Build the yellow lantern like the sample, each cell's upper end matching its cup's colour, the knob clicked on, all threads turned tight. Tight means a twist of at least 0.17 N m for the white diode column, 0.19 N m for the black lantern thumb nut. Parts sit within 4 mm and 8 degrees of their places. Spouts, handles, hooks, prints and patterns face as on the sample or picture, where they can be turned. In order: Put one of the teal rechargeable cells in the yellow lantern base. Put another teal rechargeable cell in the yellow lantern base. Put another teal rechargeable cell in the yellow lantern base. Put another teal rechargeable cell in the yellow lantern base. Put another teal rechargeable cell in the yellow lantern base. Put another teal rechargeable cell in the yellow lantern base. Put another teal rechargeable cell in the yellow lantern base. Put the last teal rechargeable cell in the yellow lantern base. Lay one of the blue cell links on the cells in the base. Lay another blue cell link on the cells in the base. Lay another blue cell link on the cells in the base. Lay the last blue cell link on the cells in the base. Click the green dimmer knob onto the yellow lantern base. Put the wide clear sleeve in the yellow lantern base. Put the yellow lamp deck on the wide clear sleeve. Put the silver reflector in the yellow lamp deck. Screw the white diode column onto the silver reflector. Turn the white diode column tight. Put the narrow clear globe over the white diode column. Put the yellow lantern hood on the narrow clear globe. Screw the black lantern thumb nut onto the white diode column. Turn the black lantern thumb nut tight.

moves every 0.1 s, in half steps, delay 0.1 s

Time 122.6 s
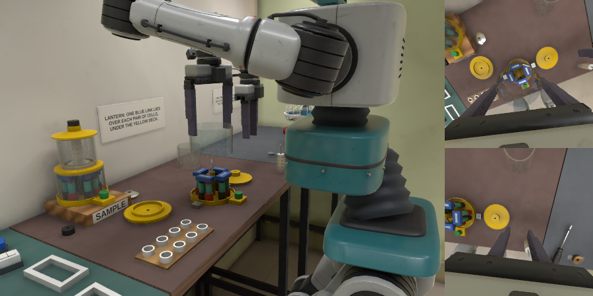C514 R529560523500600500551500586047e595482557 L497544469499600500571500571118e466476401

L500526500
L500552500
L500560500
L500554500
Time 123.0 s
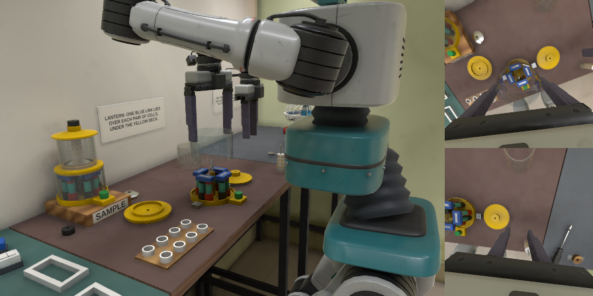C514 R529560523500600500551500586047e595482557 L497549469500600500571501571118e466479401

L500544500
L500536500
L500534500
L500534500
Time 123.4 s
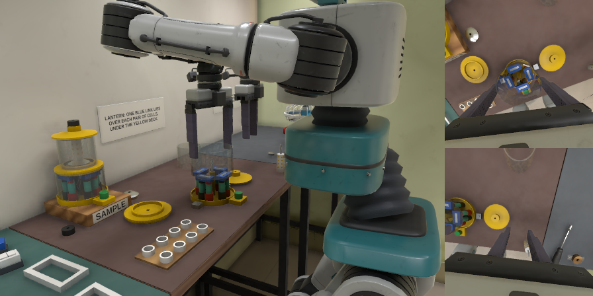C514 R529560523500600500550500586047e595482557 L497560469500600500571500571118e465485402

L500532500e499510503
L500532500e499510503
L500532500e498512501
L498534501
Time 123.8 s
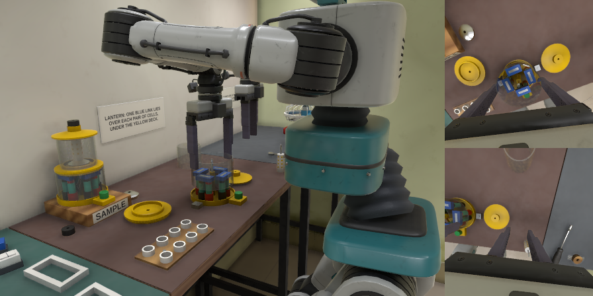C514 R529560523500600500550500586047e595482557 L497567469500600500571500571118e464488403

L500532500
L500530500
L500518500
hold
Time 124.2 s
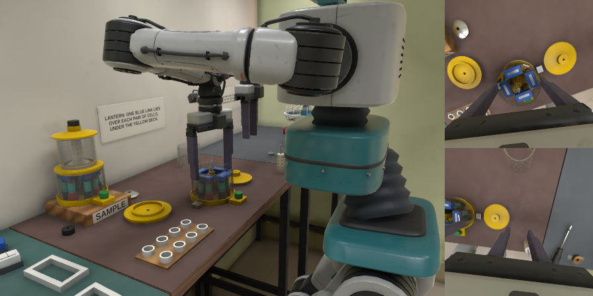C514 R529560523500600500551500586047e595482557 L497575469500600500571500571118e464491404

L500500500
hold
L500500500500502500511
hold
hold
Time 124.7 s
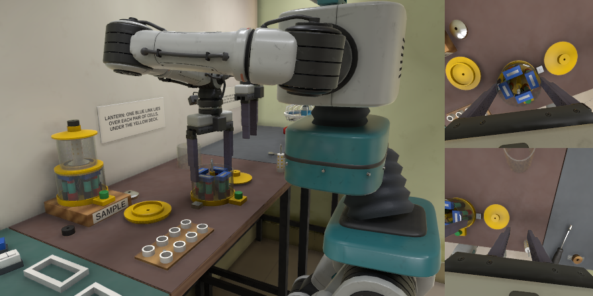C514 R529560523500600500551500586047e595482557 L497575470500600500571500570118e464492404

hold
L500496500
L500474500
L500448500
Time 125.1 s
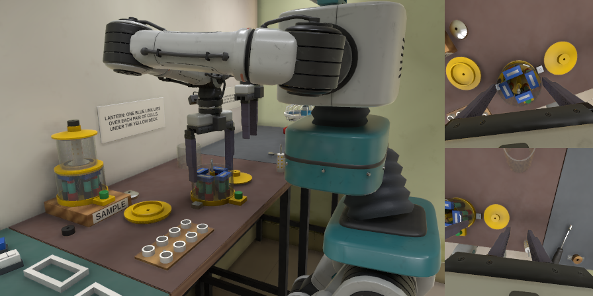C514 R529560523500600500551500586047e595482557 L497574469500600500571500570128e464492404

L499434498
L492436493
L466450481
L442468467
